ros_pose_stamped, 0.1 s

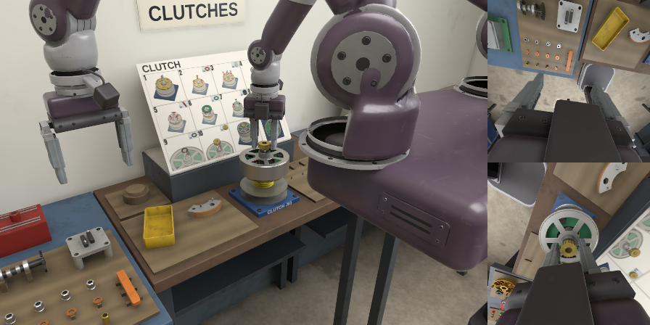R 471 3 164, -1 0 -100, 76 66 -1, 38. L 374 429 269, 0 0 -100, 0 -100 0, 94. Base. Camera -197 532 532, 74 -51 -44, -57 -82 -1
right_pose: {position: {x: 0.4710, y: 0.0034, z: 0.1639}, orientation: {x: -0.415, y: -0.910, z: 0.003, w: 0.006}}
right_gripper: {position: 0.0379}
left_pose: {position: {x: 0.3737, y: 0.4292, z: 0.2686}, orientation: {x: 1.000, y: 0.000, z: -0.001, w: 0.001}}
left_gripper: {position: 0.0940}
base: {forward: 0.0000, left: 0.0000, turn_left: 0.000}

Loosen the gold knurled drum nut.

right_pose: {position: {x: 0.4703, y: 0.0028, z: 0.1640}, orientation: {x: -0.609, y: -0.793, z: 0.005, w: 0.004}}
left_pose: {position: {x: 0.3738, y: 0.4292, z: 0.2686}, orientation: {x: 1.000, y: 0.000, z: -0.001, w: 0.000}}
base: {forward: -0.0002, left: -0.0001, turn_left: 0.000}
